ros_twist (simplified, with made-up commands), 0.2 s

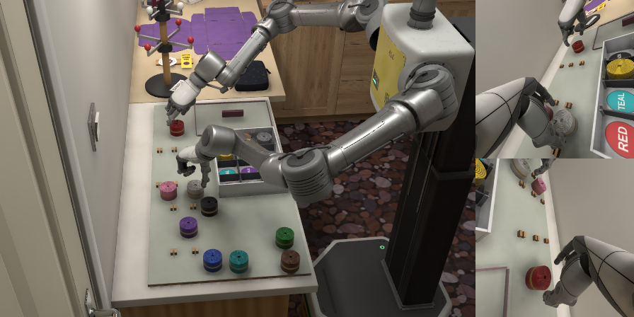R 734 -297 77, 31 -30 -90, 70 72 -1, 39, tips 12 12 134, 16 89 135, 7 47 80, -11 44 71. L 686 35 77, 0 0 -100, -72 70 0, 40, tips 12 -12 134, 16 -89 135, 7 -47 80, -11 -44 71. Base. Camera 698 1384 1217, -8 -78 -62, -99 10 0

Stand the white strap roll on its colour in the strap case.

right_twist: {linear: {x: 0.000, y: 0.000, z: 0.000}, angular: {x: 0.00, y: 0.00, z: 0.00}}
right_gripper: {position: 0.039}
right_thumb: {thumb_x: 0.000, thumb_y: 0.000, thumb_z: 0.000}
right_index: {index_x: 0.000, index_y: 0.000, index_z: 0.000}
right_middle: {middle_x: 0.000, middle_y: 0.000, middle_z: 0.000}
right_ring: {ring_x: 0.000, ring_y: 0.000, ring_z: 0.000}
left_twist: {linear: {x: -0.001, y: -0.001, z: -0.045}, angular: {x: 0.00, y: 0.00, z: 0.00}}
left_gripper: {position: 0.034}
left_thumb: {thumb_x: 0.006, thumb_y: -0.018, thumb_z: 0.000}
left_index: {index_x: 0.000, index_y: 0.021, index_z: 0.000}
left_middle: {middle_x: 0.000, middle_y: 0.000, middle_z: 0.000}
left_ring: {ring_x: 0.000, ring_y: 0.000, ring_z: 0.000}
cmd_vel: {linear: {x: 0.000, y: 0.000}, angular: {z: 0.00}}
